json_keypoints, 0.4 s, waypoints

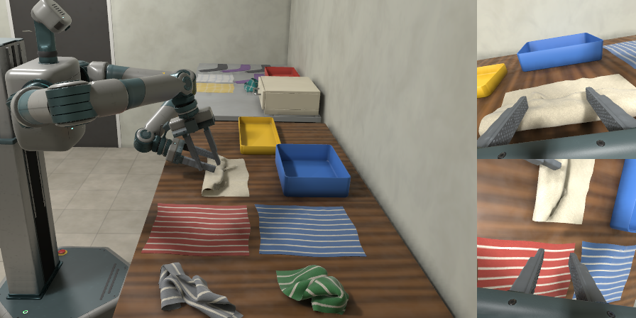R 628 -315 141, 35 0 -94, 94 -1 35, 46. L 631 -73 46, 95 0 -31, 0 -100 0, 109. Base. Camera 689 -1604 676, 2 93 -37, 100 -1 2
{"right": {"points": [586.7, -315.0, 254.0, 597.2, -314.7, 130.0, 659.5, -315.4, 153.0]}, "left": {"points": [517.2, -72.2, 83.5, 631.0, -137.3, 46.2, 631.6, -7.9, 46.6]}, "base": [0.0, 0.0, 0.000]}

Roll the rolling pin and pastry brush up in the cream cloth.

{"right": {"points": [587.3, -315.0, 253.6, 597.7, -314.9, 129.5, 660.0, -315.6, 152.5]}, "left": {"points": [524.5, -71.8, 88.1, 636.7, -138.0, 47.9, 638.4, -8.7, 47.9]}, "base": [-0.1, 0.0, 0.000]}
